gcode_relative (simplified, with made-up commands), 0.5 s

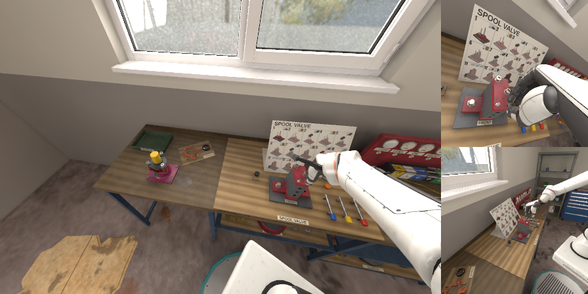R 507 79 239, 2 -1 -100, 100 -7 2, 9, tips 22 53 176, 33 82 177, 9 84 178, -14 61 79, -31 59 72. Base. Camera 5 203 807, 56 40 -73, 58 -82 0

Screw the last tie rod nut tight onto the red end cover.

G91 G1 X-0.7 Y11.7 Z-3.5 A0.0 B0.0 C0.0 S0.0
